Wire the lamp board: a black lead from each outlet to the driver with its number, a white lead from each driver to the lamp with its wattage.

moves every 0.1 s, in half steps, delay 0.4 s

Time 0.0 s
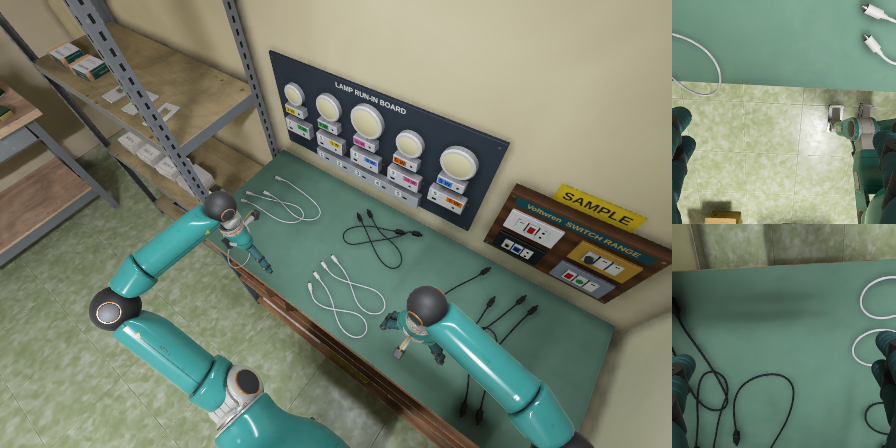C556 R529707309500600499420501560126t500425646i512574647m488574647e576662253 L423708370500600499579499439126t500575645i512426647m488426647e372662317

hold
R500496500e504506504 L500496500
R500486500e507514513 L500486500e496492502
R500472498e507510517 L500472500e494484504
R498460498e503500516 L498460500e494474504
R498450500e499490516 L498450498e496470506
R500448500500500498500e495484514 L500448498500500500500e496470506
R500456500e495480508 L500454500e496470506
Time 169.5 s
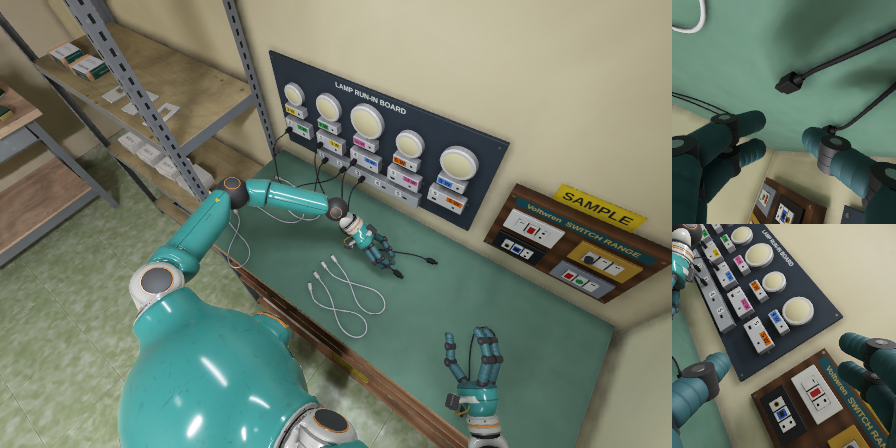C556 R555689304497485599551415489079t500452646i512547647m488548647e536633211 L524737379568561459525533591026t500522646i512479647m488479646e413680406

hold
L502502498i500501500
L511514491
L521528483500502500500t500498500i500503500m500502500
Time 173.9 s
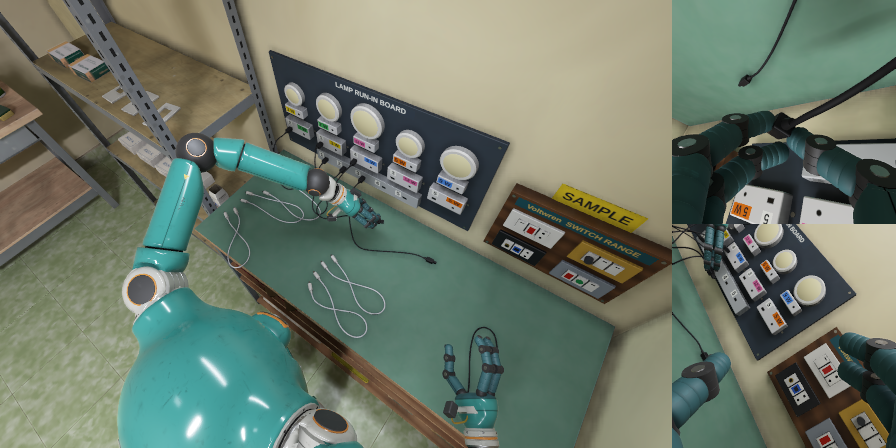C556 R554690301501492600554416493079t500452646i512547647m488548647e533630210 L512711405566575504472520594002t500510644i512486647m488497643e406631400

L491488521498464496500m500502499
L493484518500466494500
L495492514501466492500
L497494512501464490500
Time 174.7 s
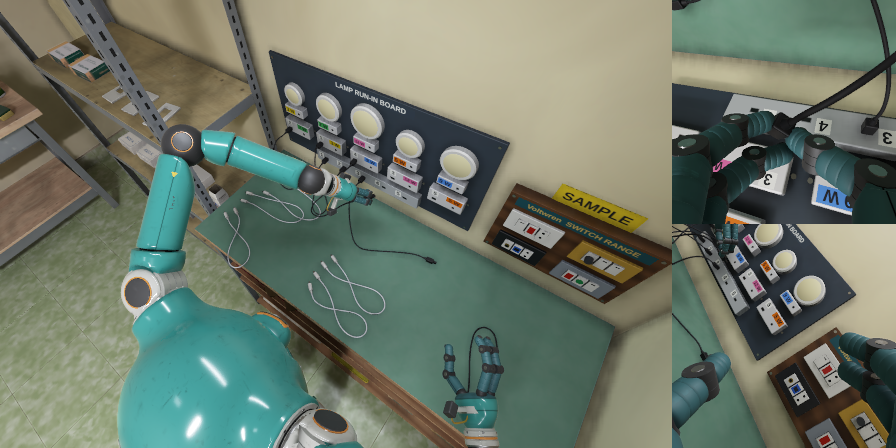C556 R554690301501492600554416493079t500452646i512547647m488548647e533630210 L507702417559572537429523566000t500510644i512486647m488500642e406626397

L508506505503466490500
L508506505505466490500
L510510507505472492500
L511512509502480494500
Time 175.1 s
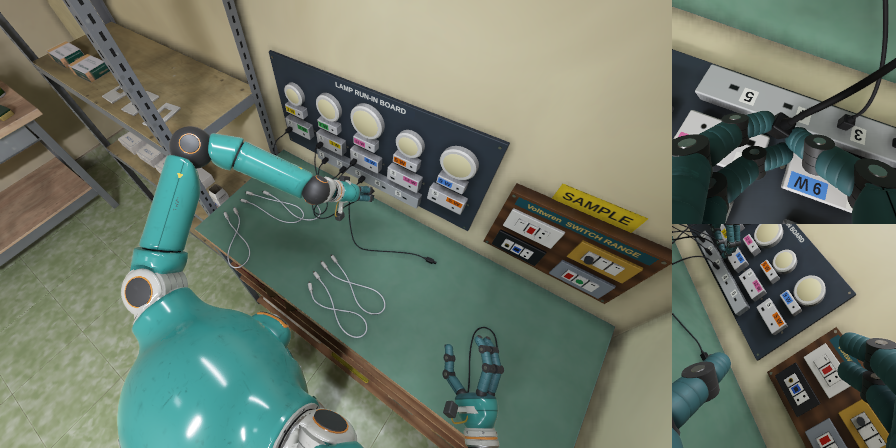C556 R554690301501492600554416493079t500452646i512547647m488548647e533630210 L507702419552567553416529546000t500510644i512486647m488500642e412628396

L508506507500488496500
hold
L500500500
hold
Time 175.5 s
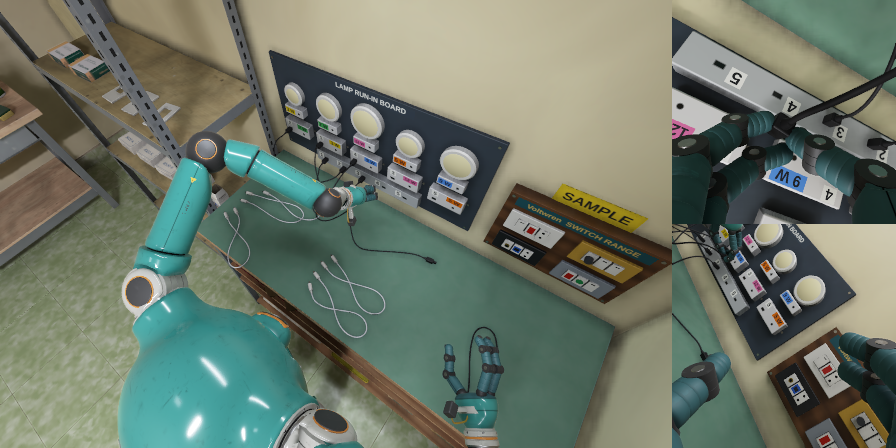C556 R554690301501492600554416493079t500452646i512547647m488548647e533630210 L509704420543563565410533527000t500510644i512486647m488500642e420631394

hold
hold
hold
L500502502
hold
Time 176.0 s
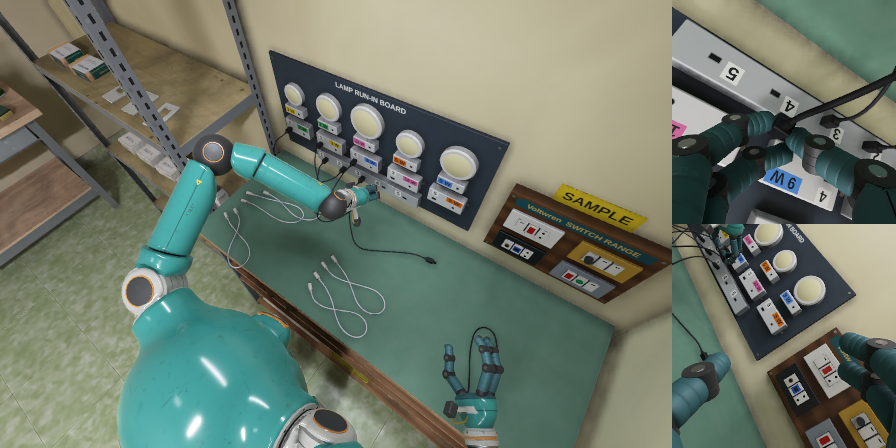C556 R554690301501492600554416493079t500452646i512547647m488548647e533630210 L509705421541562567409535524000t500510644i512486647m488500642e421631394

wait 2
L505520508496502498500
L511542519492504497500t500489495i500520491
L514552527492504495500e509536513
L518548527492504495500e511532509
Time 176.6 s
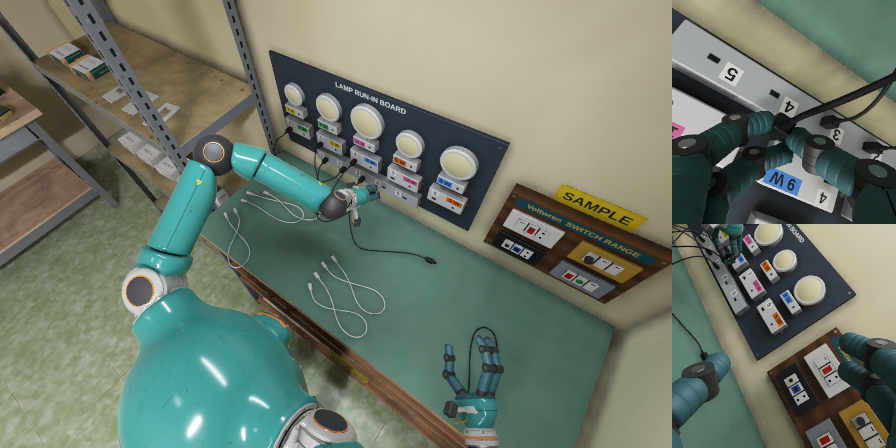C556 R554690301501492600554416493079t500452646i512547647m488548647e533630210 L509705421541562567409535524000t500510644i512486647m488500642e421632394

L518536525494502498500
L516522523496502498500
R500498500 L513512519
L509506513
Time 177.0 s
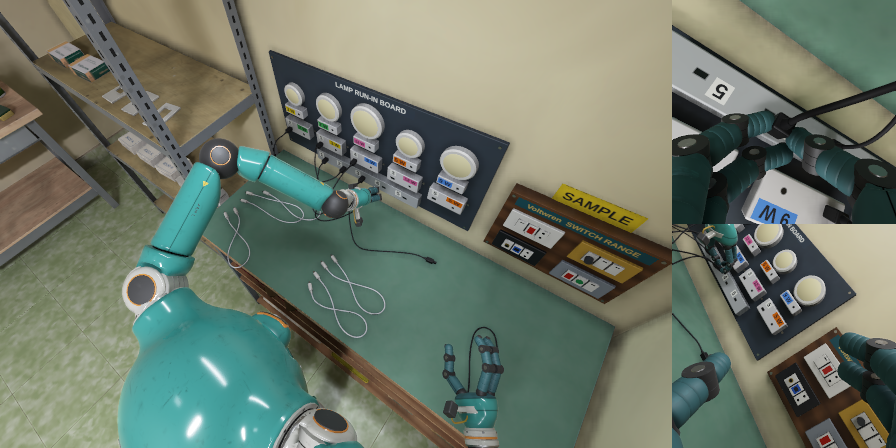C556 R554690302501493600554416493079t500452646i512547647m488548647e533630210 L513715426545565562411538524000t500510644i512486647m488500642e422638397

L506502506498500498500
hold
L500500500500500500500
hold
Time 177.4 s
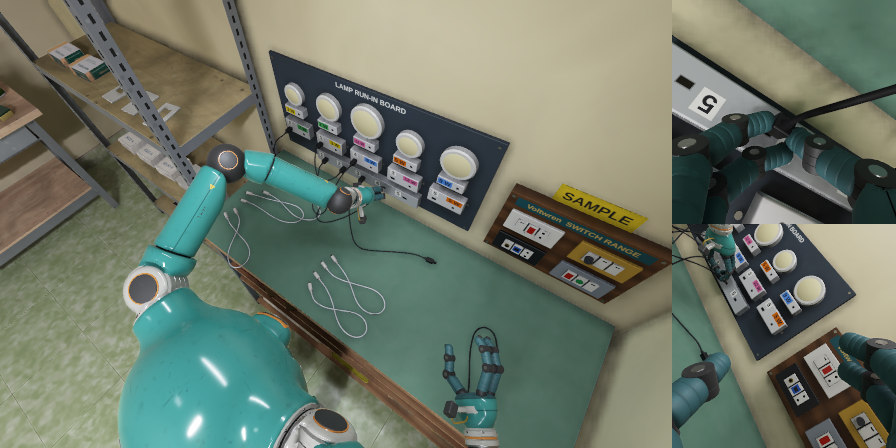C556 R554690302501492600554416493079t500452646i512547647m488548647e533630210 L516718430546565560411540524000t500510644i512486647m488500642e424642398

hold
hold
L502498502
L504498502502498500500
L506500504
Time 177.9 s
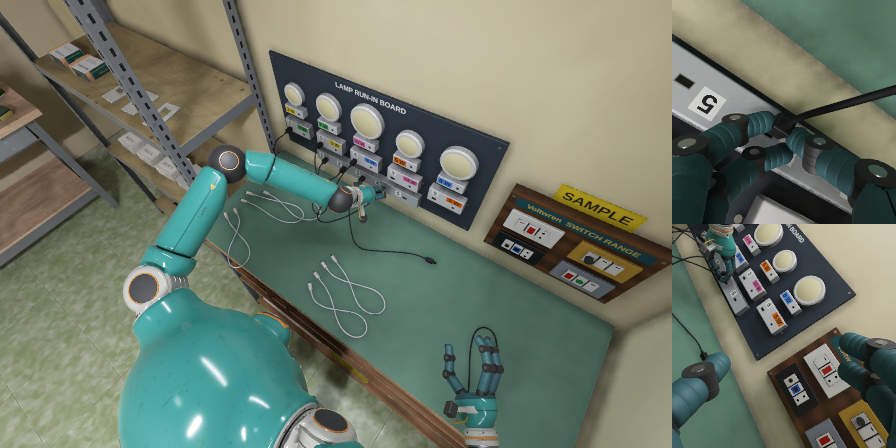C556 R554690301501492600554416493079t500452646i512547647m488548647e533630210 L516719431546565560412540524000t500510644i512486647m488500642e424643398

L505500508
L505500508
L505500508
L505498508
L505498510i500521490m500502499
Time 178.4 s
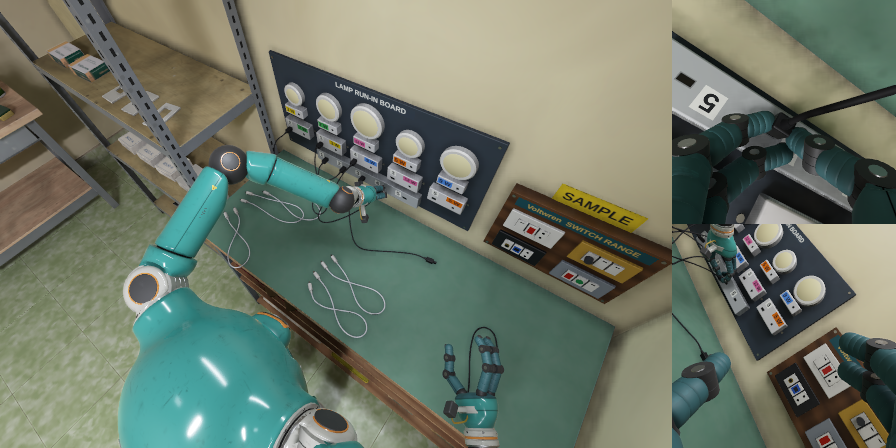C556 R554690301501492600554416493079t500452646i512547647m488548647e533630210 L517718431545565561411540523000t500510644i512486647m488500642e425643398

Lt500486494i500523489m500504498
Lt500484493i500524489m500505498
hold
Lm500504498
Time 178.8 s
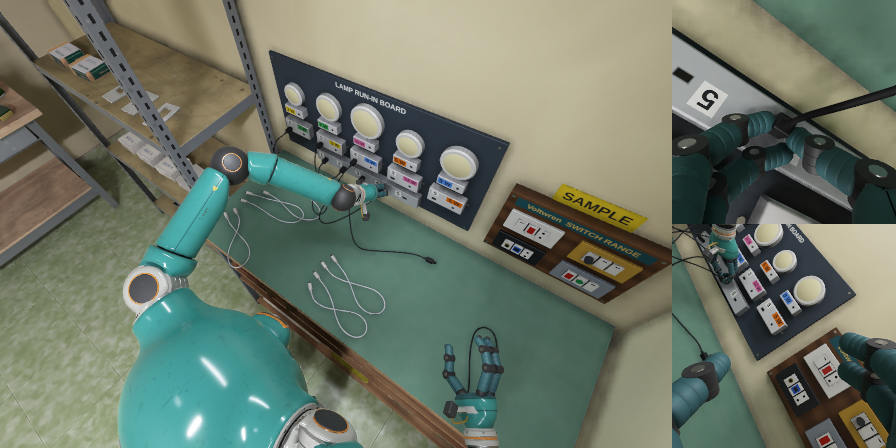C556 R554690301501492600554416493079t500452646i512547647m488548647e533630210 L518718433545565561411540523000t500510644i512486647m488500642e425644397

L502500506
L503500508
L505500510
L505500512
L505500514
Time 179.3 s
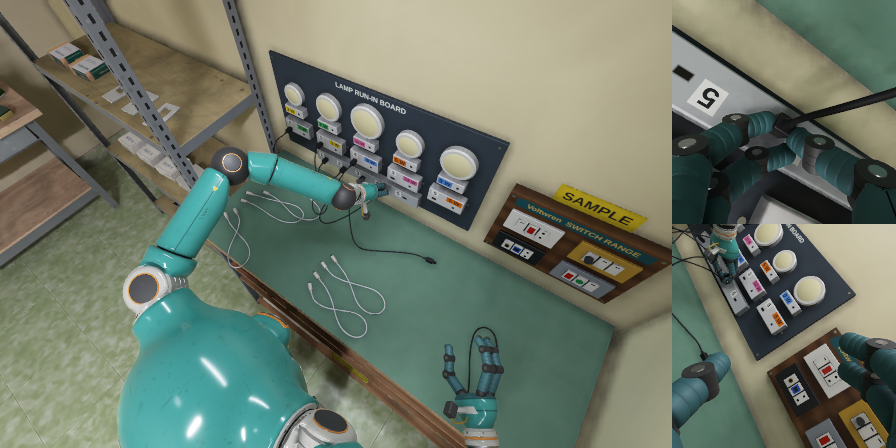C556 R554690301501492600554416493079t500452646i512547647m488548647e533630210 L518718433546565561411540523000t500510644i512486646m488502641e425644397

L507500515
L507500517
L509500519
L509500521
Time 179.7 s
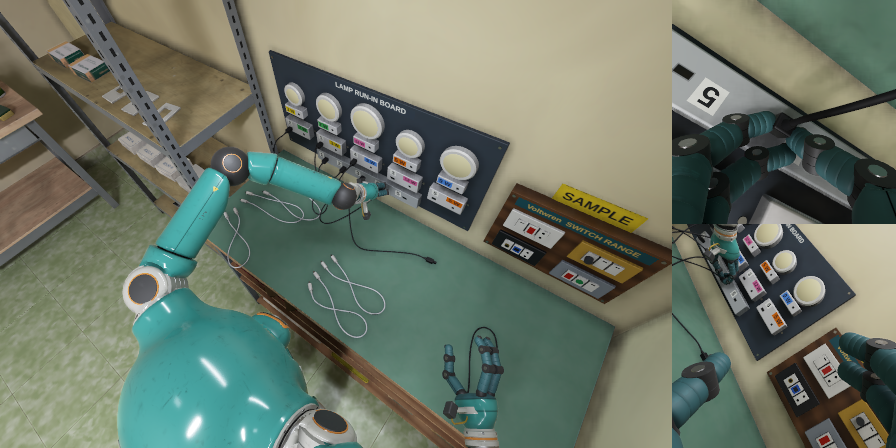C556 R554689301501492600554416493079t500452646i512547647m488548647e533630210 L518718433546565561411540524000t500510644i512486646m488502641e426644397

Lt500481489i500519492
hold
hold
hold
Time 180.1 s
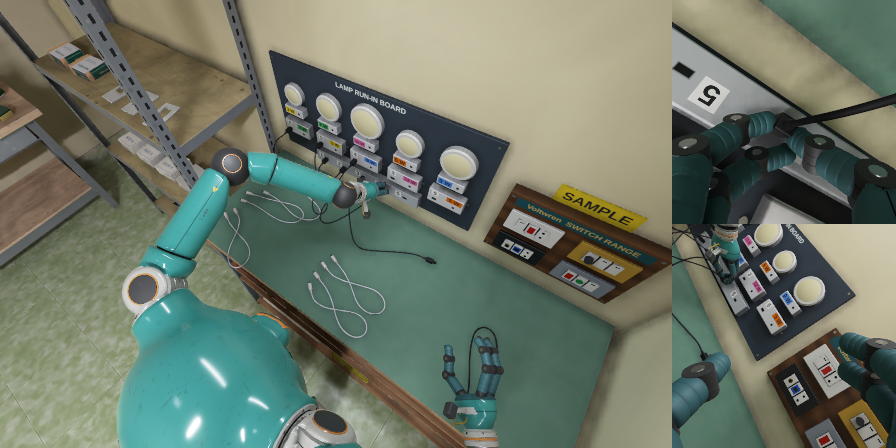C556 R554689301501492600554416493079t500452646i512547647m488548647e533630210 L518718434546566560411540524000t500510644i512487646m488502641e426644397

L509502519
L509504521
L509504521
hold
hold
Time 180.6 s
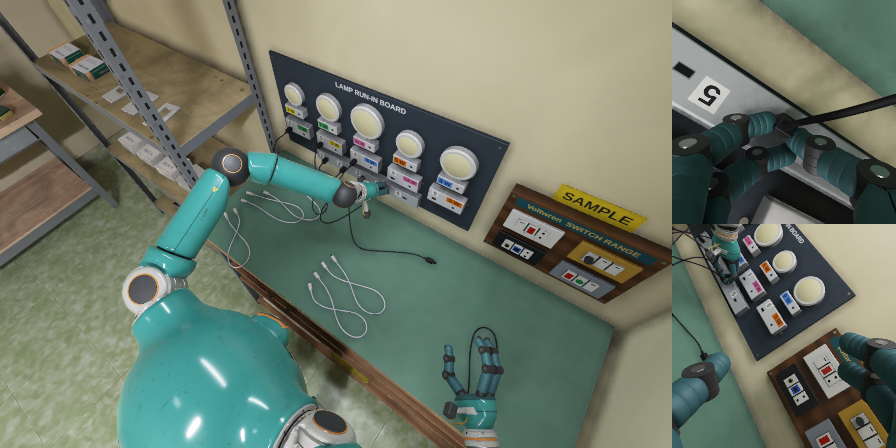C556 R554689301501492600553416493079t500452646i512547647m488548647e533630210 L519718434546566560411540524000t500510643i512487646m488502641e426644397

L511504521
L511506521
hold
hold
hold
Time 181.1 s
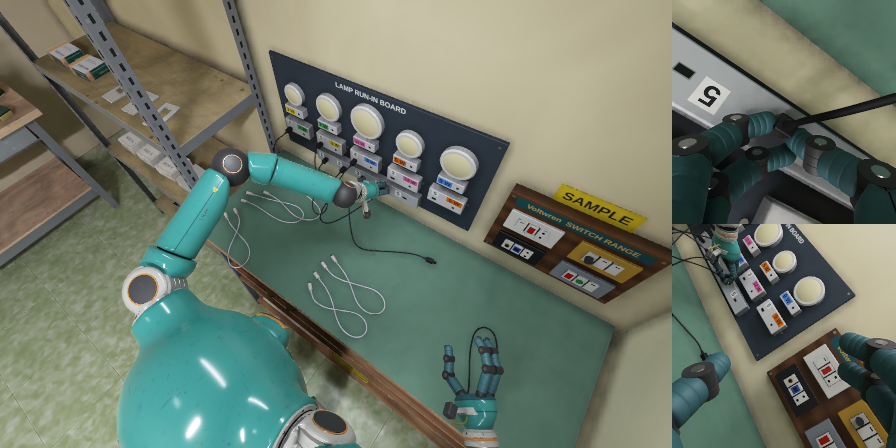C556 R554689301501492600554416493079t500452646i512547647m488548647e533630210 L519718434546566560411540524000t500510643i512487646m488502641e426645397

hold
L502502506
L498500498t500486494i500515495m500502499
L498500498t500495498i500506498m500501499
Lt500501500i500500499m500499500
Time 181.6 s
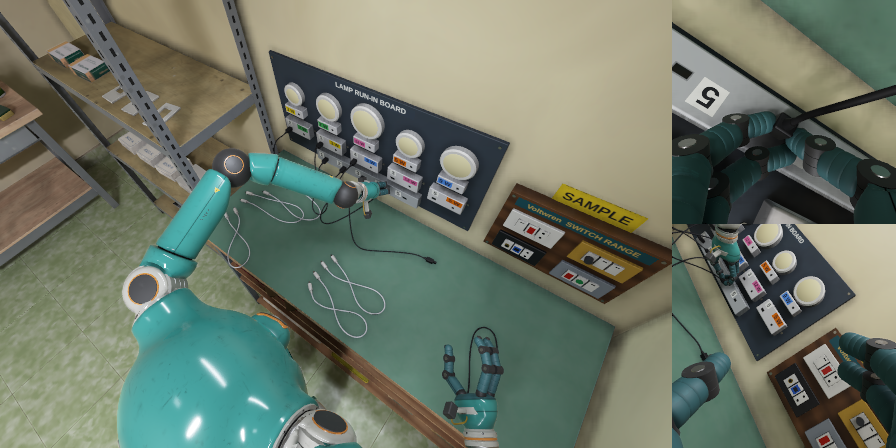C556 R554689301501492600554416493079t500452646i512547647m488548647e533630210 L519718434546565560411540524000t500510643i512487646m488502641e426645397

Lt500502499i500499499m500498500
L500502500t500503499i500498499m500496500
Lt500503500i500498500e504496496
Li500498500
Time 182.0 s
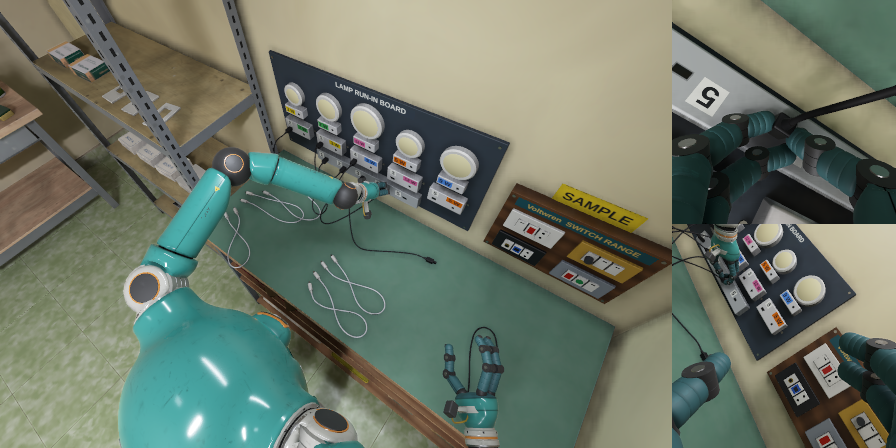C556 R555690302501492600554416493079t500452646i512547647m488548647e533630210 L519718434546565561411540524000t500511644i512485647m488502641e426645398

Lt500501500
L498500498t500503501i500496500m500492502
L494494494t500505501i500497500m500486504
L491484485t500506501m500485504
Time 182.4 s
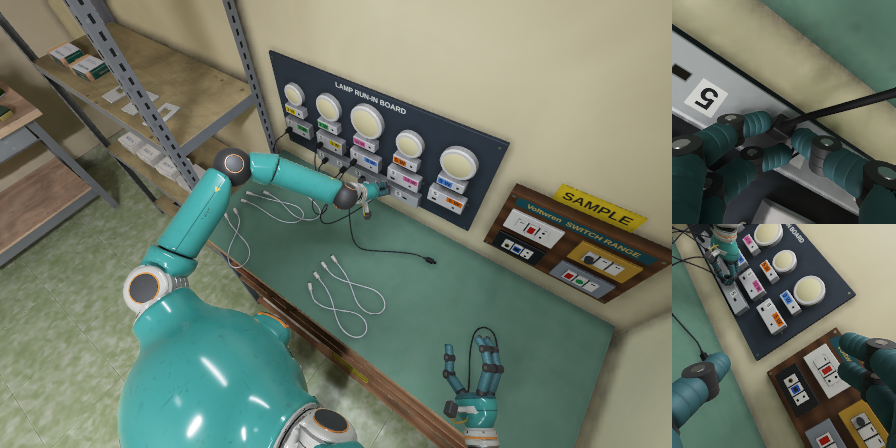C556 R554689301501492600554416493079t500452646i512547647m488548647e533630210 L519718434545565561411540523007t500514643i512483646m488498641e426644397

L484476475t500505501m500489503
L476470466t500503501m500493502
L465462454
L458454443e464446494
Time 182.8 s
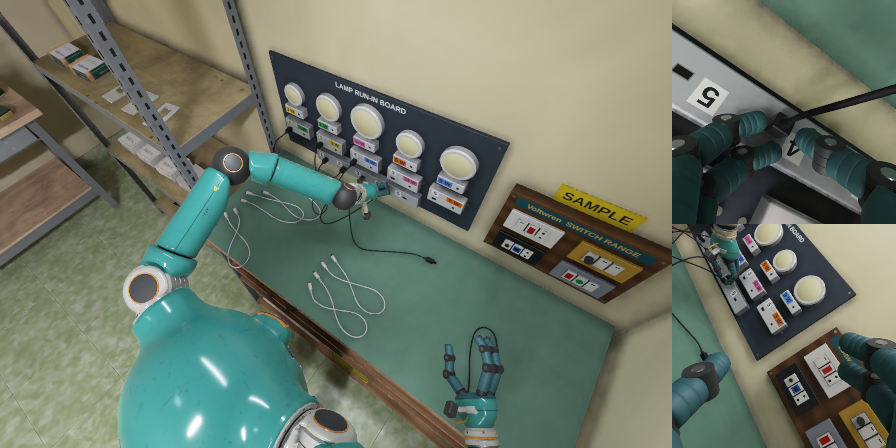C556 R554690302501492600554416493079t500452646i512547647m488548647e533630210 L518717432545565561411540523019t500519644i512480646m488486644e425643397

L458458445
L465466454m500499500
L482482475498498500500
hold
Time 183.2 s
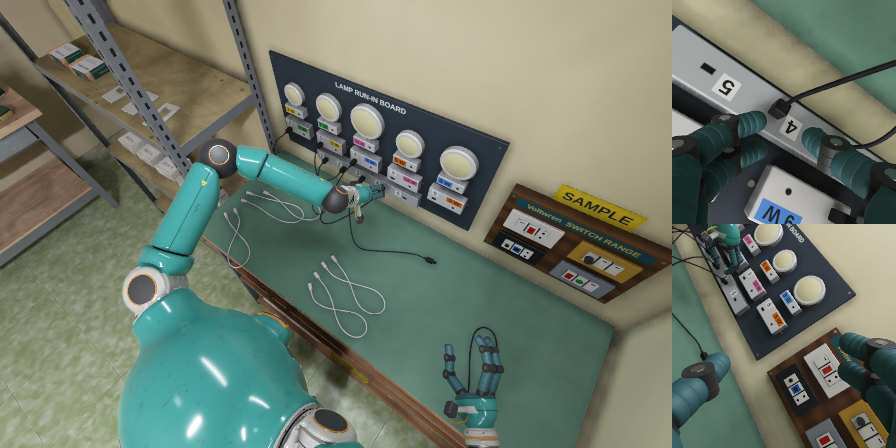C556 R554690302501492600554416493079t500452646i512547647m488548647e533630210 L510709423546565561412540524025t500522645i512479646m488480646e419634397

hold
L500500500
L498500496500502500500
L492500477498504500500
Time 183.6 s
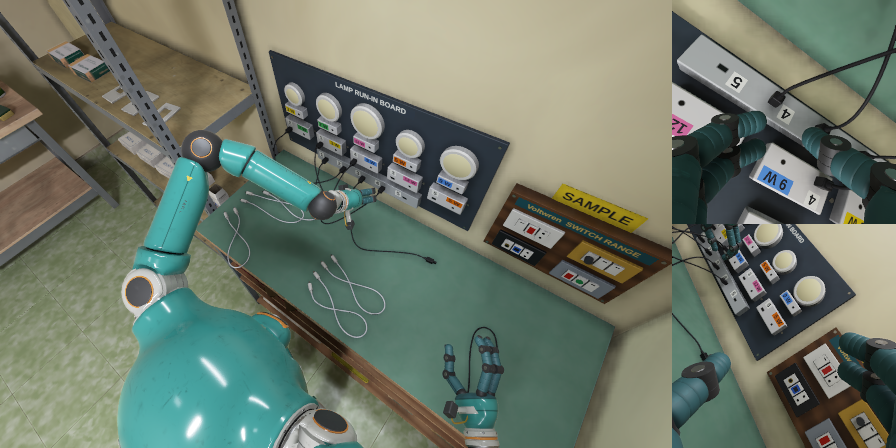C556 R554690301501492600554416493079t500452646i512547647m488548647e533630210 L506704416545565561411540523026t500522645i512479646m488479646e415630396

L487504457494508500500
L498508446490518499500
L518512445486526499500e490498503
L539518453484530501500e506504500
